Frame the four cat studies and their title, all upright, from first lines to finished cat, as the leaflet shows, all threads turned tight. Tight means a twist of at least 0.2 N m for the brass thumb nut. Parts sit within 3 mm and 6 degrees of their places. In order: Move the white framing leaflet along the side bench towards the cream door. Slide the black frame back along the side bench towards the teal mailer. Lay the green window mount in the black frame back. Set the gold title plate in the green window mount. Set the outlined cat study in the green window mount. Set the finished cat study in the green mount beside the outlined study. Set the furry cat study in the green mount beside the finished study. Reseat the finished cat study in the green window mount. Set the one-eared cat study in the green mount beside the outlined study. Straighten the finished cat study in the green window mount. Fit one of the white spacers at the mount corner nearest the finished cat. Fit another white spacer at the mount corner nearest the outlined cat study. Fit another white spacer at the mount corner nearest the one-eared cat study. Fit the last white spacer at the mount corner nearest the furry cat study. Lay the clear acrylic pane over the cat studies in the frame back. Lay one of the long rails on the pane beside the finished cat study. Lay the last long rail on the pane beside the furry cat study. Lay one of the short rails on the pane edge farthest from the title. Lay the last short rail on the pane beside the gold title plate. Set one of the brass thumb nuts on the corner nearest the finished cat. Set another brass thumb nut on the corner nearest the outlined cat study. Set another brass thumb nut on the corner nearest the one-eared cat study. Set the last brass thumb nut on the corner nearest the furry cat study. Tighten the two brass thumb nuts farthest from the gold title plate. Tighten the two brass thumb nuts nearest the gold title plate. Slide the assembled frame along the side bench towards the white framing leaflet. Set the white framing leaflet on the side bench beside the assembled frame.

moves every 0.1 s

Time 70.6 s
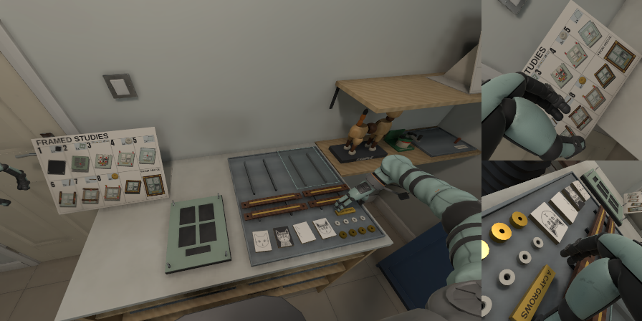C543 R605652349500600500402500481081t512489603i520589604m505590605e611580293 L368587318500600500494500400030t512482604i517439605m504439605e365533222 E488542

hold
hold
R500500499
R500505499
R499510499
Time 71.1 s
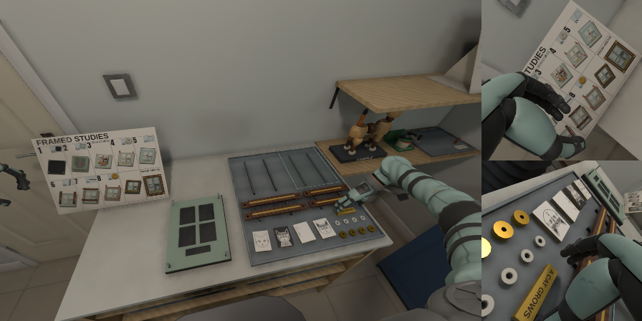C543 R605653349500600500402500481081t512489603i520589604m505590605e610581293 L368587318500600500494500400030t512482604i517439605m504439605e365533222 E488542

R499513499499500500500
R500512499
R500510499
R500507499
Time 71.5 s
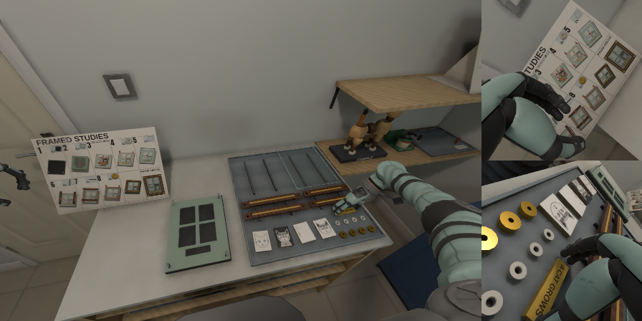C543 R605660349500600499402500481081t512489603i520589604m505590605e606584296 L368587318500600500494500400030t512482604i517439605m504439605e365533222 E488542

hold
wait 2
R500499499
Rt500508502i500494502m500497500
Rt500511502i500490502m500495500
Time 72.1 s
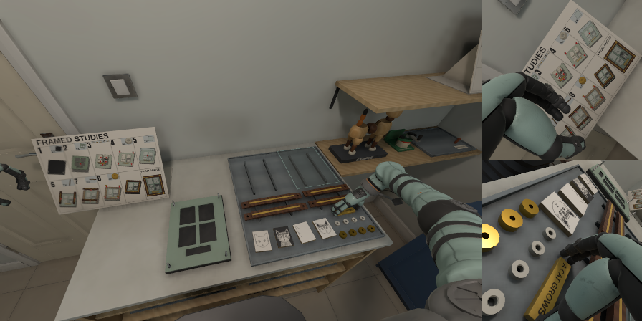C543 R605660349500600499402500481081t512491603i520588604m505589605e605585297 L368587318500600500494500400030t512482604i517439605m504439605e365533222 E488542

Rm500495500
Rt500501500i500499500m500495500
Rm500495500
Rt501504501i499497501m500499500
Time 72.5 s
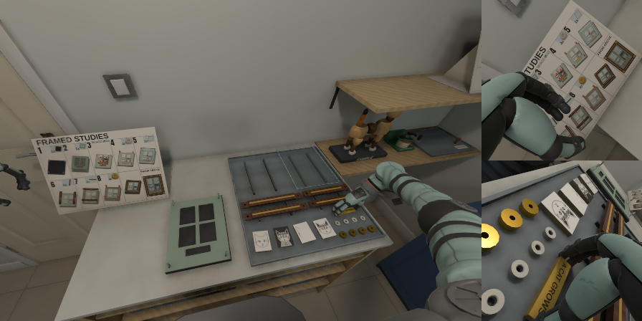C543 R605660349500600500402500481078t512494604i521584605m505584605e605585296 L368587318500600500494500400030t512482604i517439605m504439605e365533222 E488542

Rt500511502i499494501m500498500
Rt500517502i499492501m500496500
R500496499t500518502i500491502m500494501
R500487499i500491501
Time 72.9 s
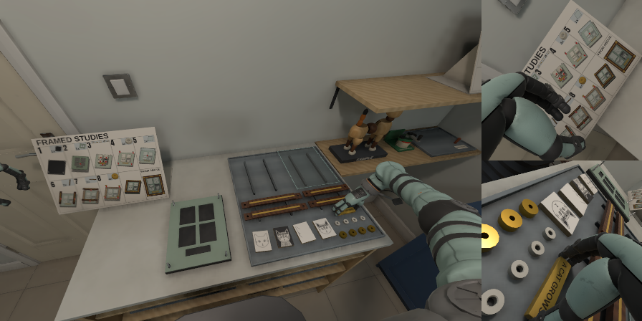C543 R605660349500600500402500481075t512496604i520584605m505584605e605584296 L368587318500600500494500400030t512482604i517439605m504439605e365533222 E488542

R500476499m500493500
R500468498m500493500
R496465498
R483471494
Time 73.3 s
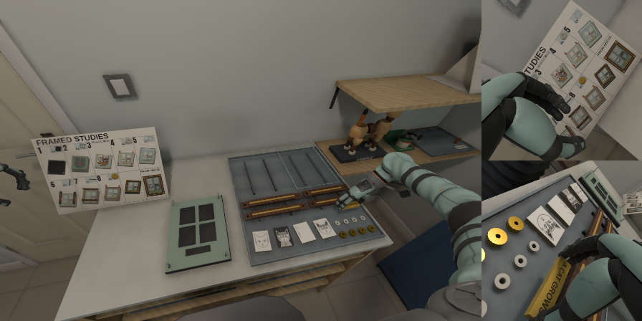C543 R604648349501600500402501481075t512496604i521584605m505584605e613578291 L368587318500600500494500400030t512482604i517439605m504439605e365533222 E488542

R468478490
R456487487
R450495486
R449499485500501501500
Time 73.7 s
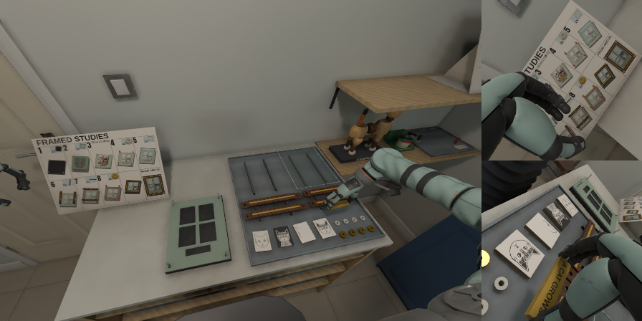C543 R589642346501600500402501481075t512496604i521583605m506584605e619574285 L368587318500600500494500400030t512482604i517439605m504439605e365533222 E488542

R448500485
R448500485e497503502
R448499485
R448499485
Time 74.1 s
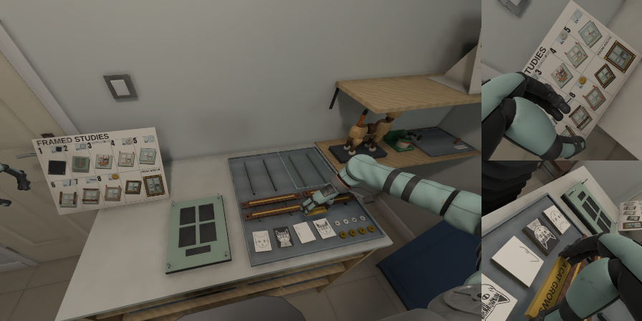C543 R564642339501600500402501482075t512496604i521583605m506584605e618575286 L368587318500600500494500400030t512482604i517439605m504439605e365534222 E488542

R449499485
R449499485
R448499485
R449499485
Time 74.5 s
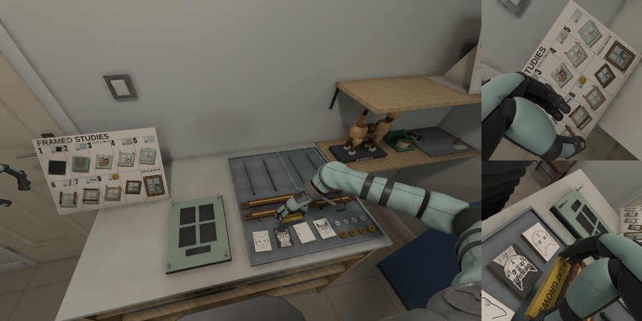C543 R541643333501600500402501482075t512496604i521583605m506584605e613580290 L368587318500600500494500400030t512482604i517439605m504439605e365534223 E488542

R449498486
R449498486
R450498485
R450498485
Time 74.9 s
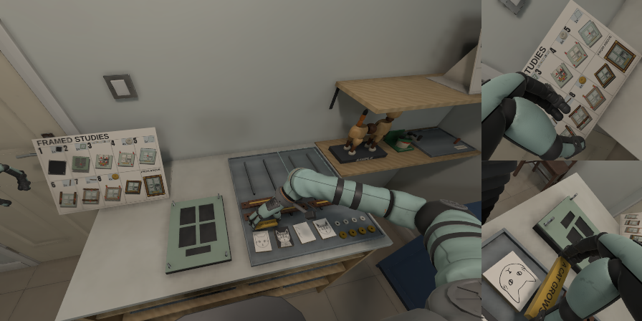C543 R518643327501600500402501482075t512496604i521583605m506584605e602587298 L368587318500600500494500400030t512482604i517439605m504439605e366534222 E488542

R450498485
R449499485
R450499485
R450498485
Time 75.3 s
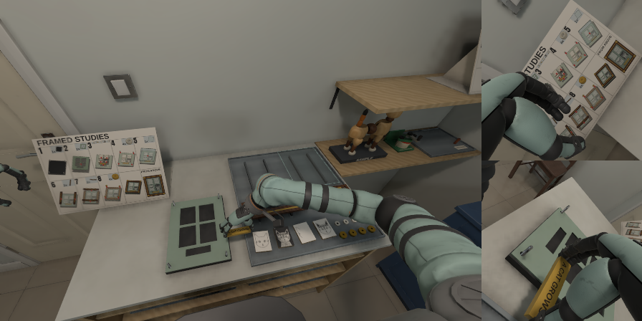C543 R496643321501600500402501482075t512496604i521583605m506584605e587592305 L368587318500600500494500400030t512482604i517439605m504439605e366534222 E488542

R450498485
R450498485
R452500485
R459508487
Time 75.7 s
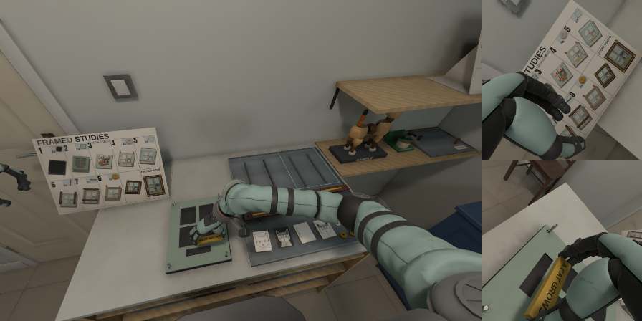C543 R473643315501600499402501482075t512496604i521583605m506584605e567596309 L368587318500600500494500400030t512482604i517439605m504439605e366534222 E488542

R469516490e468514492
R485521495
R497522498
R502514499
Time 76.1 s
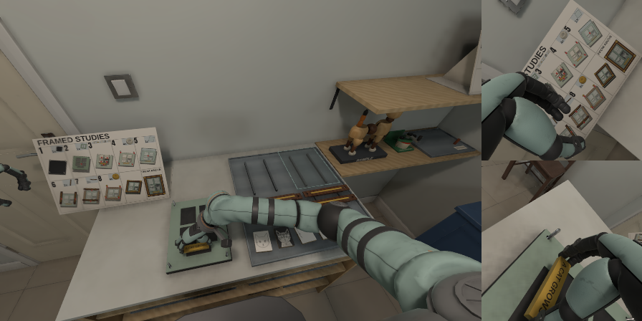C543 R465652312500600500402500482075t512496604i521583605m506584605e559601306 L369587318500600500494500400030t512482604i517439605m504439605e366534222 E488542

hold
hold
hold
R501503500500501500500
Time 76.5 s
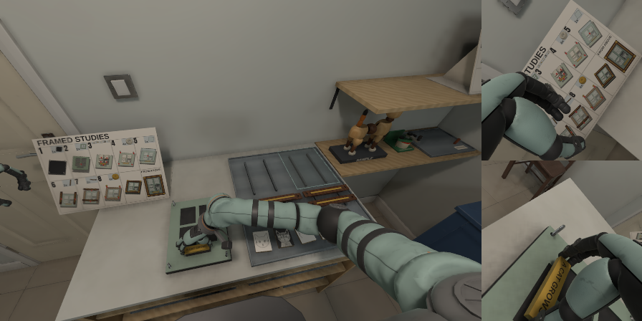C543 R465653312500600500402500482075t512496604i521583605m506584605e558602305 L368587318500600500494500400030t512482604i517439605m504439605e366534222 E488542

R502506500
R503506500
R502506500
R501505499
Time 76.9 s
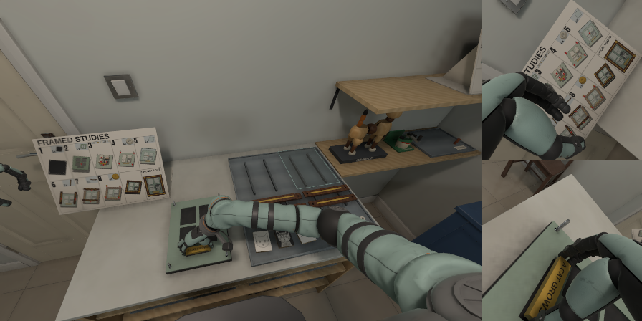C543 R465656313500600500402500483075t512496604i521583605m506584605e558603304 L369587318500600500494500400030t512482604i517439605m504439605e366534222 E488542

R501503499
hold
hold
Rt501512501i499493501m499495500
Rt500504500i500498500m500498500
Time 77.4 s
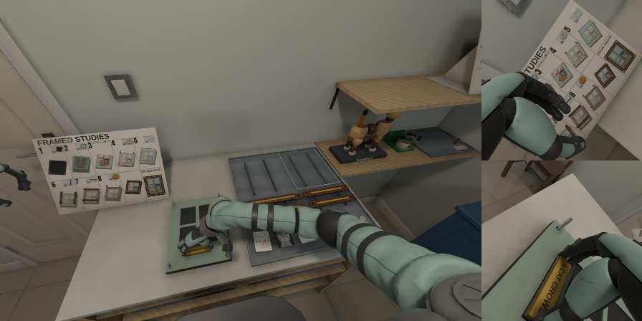C543 R465657313500600500402500482075t512496604i521584605m506584605e558604304 L368587318500600500494500400030t512482604i517439605m504439605e366534223 E488542

Rt500499500i500501500m500501500
R501500500t500499500i500501500
Rt500499500i500502500m500502500
Rt500499500i500502500m500503500
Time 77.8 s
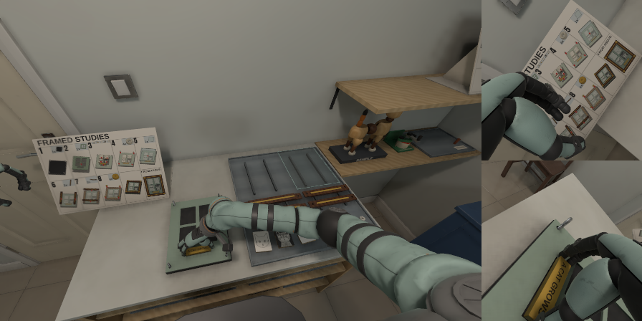C543 R465657313500600500402500482079t512493604i521585605m506585605e558604304 L368587318500600500494500400030t512482604i517439605m504439605e366534223 E488542

Rt500496499i500505499m500506500
Rt501496499m500506500
Ri499502500m499506501
Rm499505500
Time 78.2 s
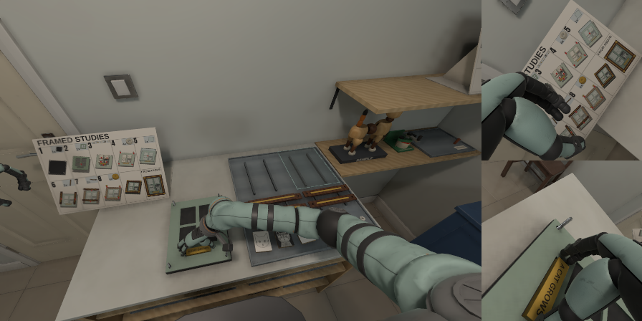C543 R465657313500600500402500483081t513490603i521590604m506589605e558604304 L368587318500600500494500400030t512482604i517439605m504439605e366534223 E488542

hold
hold
Rm500501500
R501499499
Rm500500501
hold
Rm500499500
Rm500498500
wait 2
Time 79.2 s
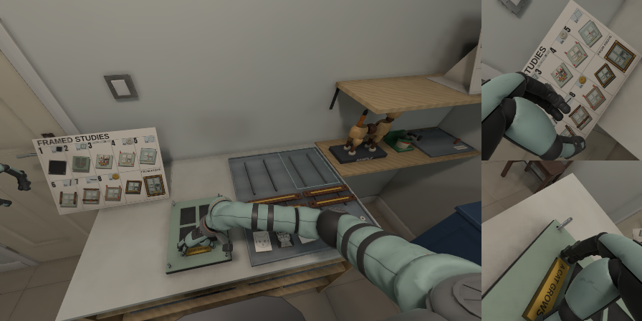C543 R465657313500600500402500483081t513489603i520589604m505592605e558604304 L368587318500600500494500400030t512482604i517439605m504439605e366534222 E488542

Rm501497500
hold
hold
Rm500497501
hold
hold
hold
hold
hold
Rm500497501
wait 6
Rm500496500
hold
hold
hold
hold
Rm500498501
hold
hold
hold
hold
Rm500499500
hold
hold
hold
R501498499m500499501
R501488499
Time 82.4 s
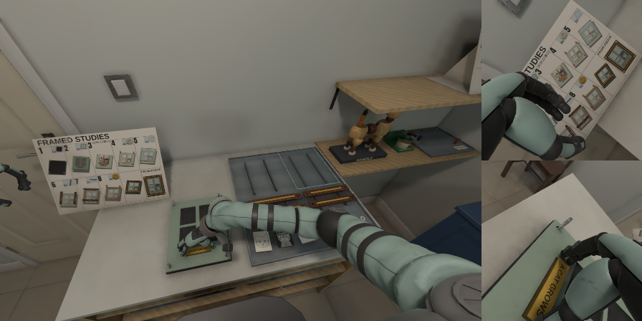C543 R465657313500600500402500483081t513489603i520589604m505589605e558604304 L368587318500600500494500400030t512482604i517439605m504439605e366534223 E488542

R502476499500501500500
R504469500500503500500m500501499
R508468501500506500500
R514476501500511500500
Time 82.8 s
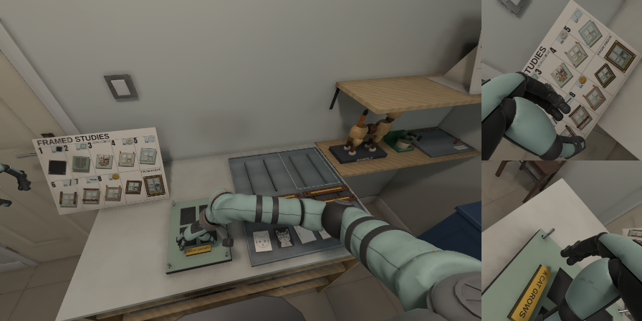C543 R466647313500600500401500486081t513489603i520589604m505588605e562600307 L368587318500600500494500400030t512482604i517439605m504439605e366534222 E488542

R520486502500516500500m500501500
R526493503500521500500
R530497504500525500500e528513483
R534499504500529500500e528516477
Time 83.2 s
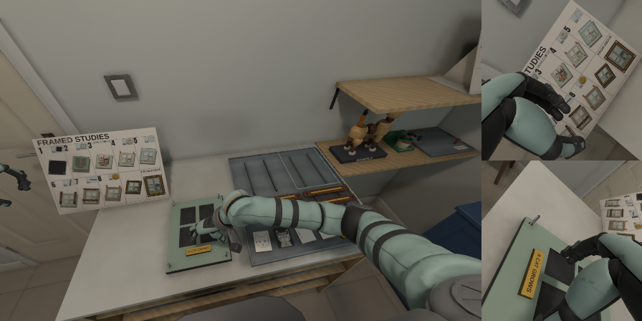C543 R475642314500600500401500513081t513489603i520589604m505590605e573602303 L368587318500600500494500400030t512482604i517439605m504439605e366534222 E488542

R536500505500531500500e527515474
R537499505500532499500
R537499505500532499500
R538500505500532500500
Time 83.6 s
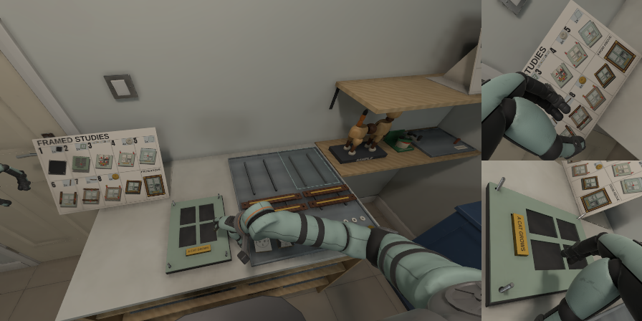C543 R490642317500600499418500557081t513489603i520589604m505590605e584608292 L368587318500600500494500400030t512482604i517439605m504439605e366534223 E488542

R538500505500532500500
R538500505500532499500
R536500505501532499500
R532500504501528499500
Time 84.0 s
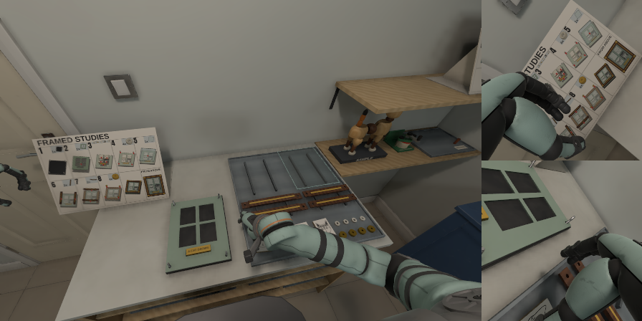C543 R508642319499600500459500591081t513489603i520589604m505590605e589614278 L368587318500600500494500400030t512482604i517439605m504439605e366534223 E488542

R527502503500523499500
R522509503500518499500
R517517502500514499500
R510522501500509499500e502502492
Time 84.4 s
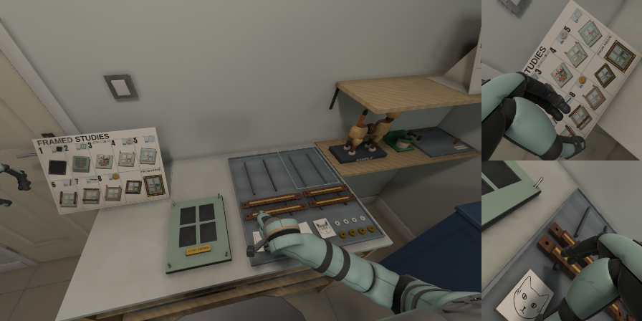C543 R518646321500600500487500599081t513489603i520589604m505590605e589617270 L368587318500600500494500400030t512482604i517439605m504439605e366534223 E488542

R504522499
R502513499
R501504499
hold
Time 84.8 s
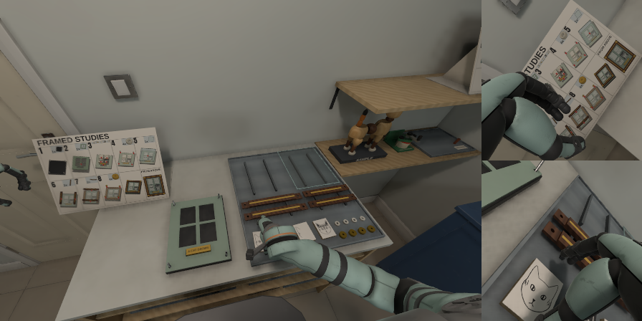C543 R519653321500600500490500599081t513489603i520589604m505590605e590617269 L368587318500600500494500400030t512482604i517439605m504439605e366534223 E488542

hold
R501503500t500505502i500497501m500497500
R501508500t500507502i500499500m500499500
R501511499500499501500t500511503i500497501m500497501
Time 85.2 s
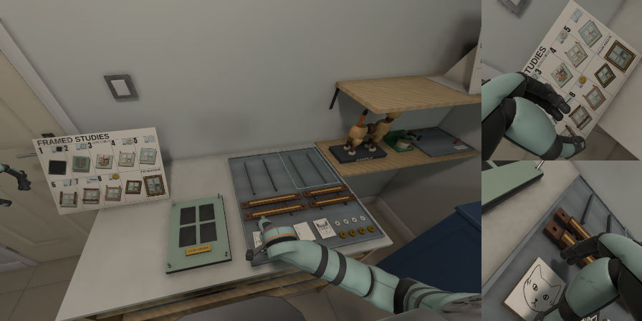C543 R519655321501600500490500599081t513492604i520587605m505588605e590617269 L368587318500600500494500400030t512482604i517439605m504439605e366534223 E488542

R502512499t500502500i500498500m500499500
R502511499t500505501i500496501m500496500
R501508500t500508501i500494501m500494500
Rt500497499i500499500m500498500
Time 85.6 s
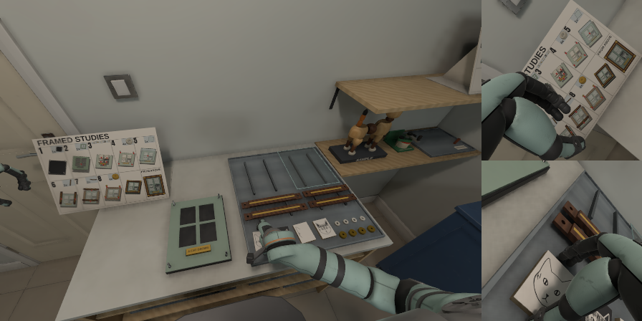C543 R519660321500600500489500599072t513499606i520584606m505584605e591617268 L368587318500600500494500400030t512482604i517439605m504439605e366534223 E488542

Rt500495499i500501500
R501499499t500493499
hold
Rt500503500i500497500m500498500
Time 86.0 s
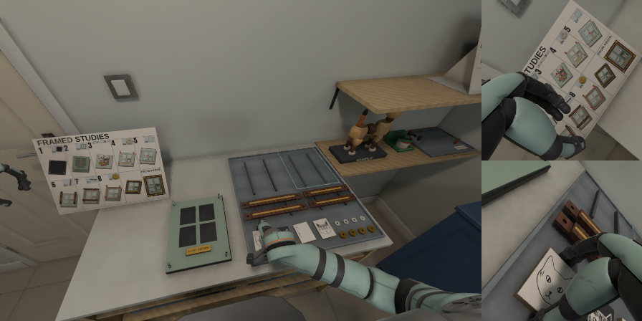C543 R519660321500600500489500599078t513494605i520585606m505584605e591617268 L368587318500600500494500400030t512482604i517439605m504439605e366534223 E488542

Rt500505500i500496500m500495500
Ri500496500
Rt500503500i500496500m500495500
Rt500504500i500496500m500495500
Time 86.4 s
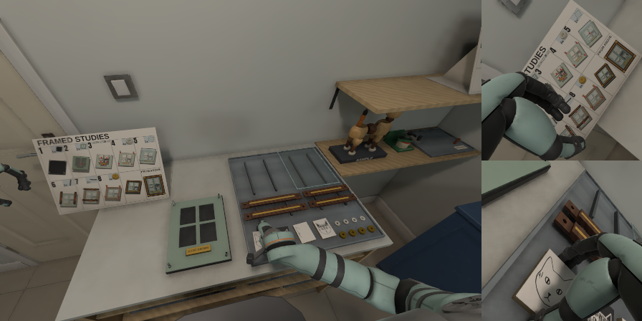C543 R519660321500600500489500599069t513498605i520580606m505580605e591617268 L368587318500600500494500400030t512482604i517439605m504439605e366534223 E488542

Rt500499500m500499500
Rt500503500i500501500m500499500
Rt500509501i500498500m500497500
Rt500516501i500496501m500494500
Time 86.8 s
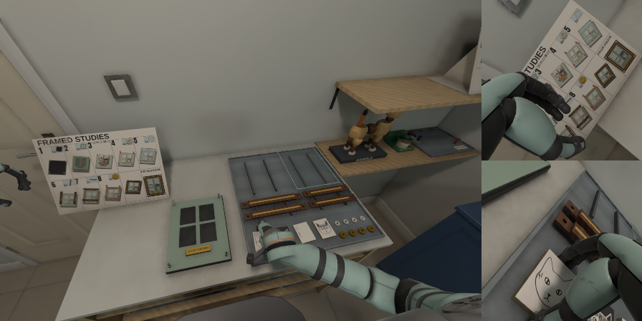C543 R519660321500600500489500599067t513499605i520579606m505579605e591617268 L368587318500600500494500400030t512482604i517439605m504439605e366534223 E488542

Ri500494501
R501496499t500514500i500493500m500492499
R501487499
R501477499e500499503
